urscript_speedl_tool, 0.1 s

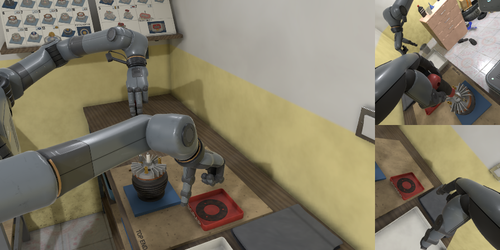R 27 454 600, 0 100 0, 68 0 73, 71, tips 17 -13 122, 29 105 124, 6 43 74, -13 40 66. L -175 387 940, 0 100 0, -20 0 98, 25, tips 17 -26 123, 26 -70 124, 6 -66 123, -14 -42 56. Base. Camera 738, -1 43 90, 100 2 0

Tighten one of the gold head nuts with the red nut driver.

speedl(in_tool([0.000, 0.000, 0.000, 0.00, 0.00, 0.00]), a=5) # right
rq_move(67) # right
set_thumb([0.000, 0.000, 0.000]) # right
set_index([0.000, 0.000, 0.000]) # right
set_middle([0.000, 0.000, 0.000]) # right
set_ring([0.000, 0.000, 0.000]) # right
speedl(in_tool([0.000, 0.000, 0.000, 0.04, -0.01, 0.85]), a=5) # left
rq_move(228) # left
set_thumb([0.000, 0.000, 0.000]) # left
set_index([0.000, 0.000, 0.000]) # left
set_middle([0.000, 0.000, 0.000]) # left
set_ring([0.000, 0.000, 0.000]) # left
set_base([0.000, 0.000, 0.00])
